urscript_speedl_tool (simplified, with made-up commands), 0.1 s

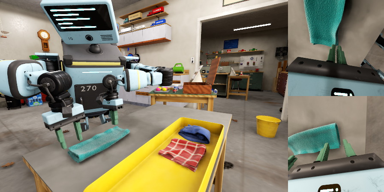R -259 236 446, 7 99 10, -62 12 -78, 45. L -155 256 669, 7 100 -5, -78 9 62, 7. Base. Camera 302, 0 18 98, 100 2 0

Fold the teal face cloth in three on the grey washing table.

right: speedl(in_tool([0.000, 0.000, 0.000, 0.00, 0.00, 0.00]), a=5)
right: rq_move(151)
left: speedl(in_tool([-0.001, -0.033, 0.029, -0.21, 0.01, 0.00]), a=5)
left: rq_move(236)
set_base([0.000, 0.000, 0.00])
